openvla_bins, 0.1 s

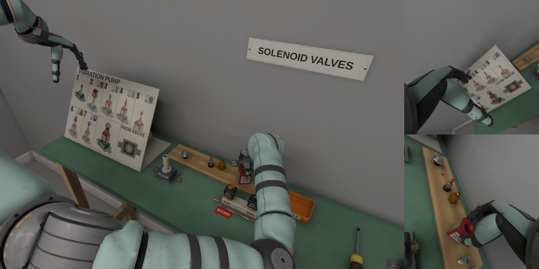R 142 120 801, -1 81 58, -7 -58 81, 32, tips 13 17 104, 21 62 106, 5 62 105. L -356 -169 656, -1 82 58, -34 54 -77, 81, tips 13 10 103, 18 -89 104, 3 -90 105. Base. Camera 617, 1 -81 -58

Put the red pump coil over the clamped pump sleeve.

128 127 127 128 128 128 51 128 129 128 128 127 128 128 127 128 128 128 128 128 128 128 255 128 128 128 128 128 128 128 128 128 128 128 128
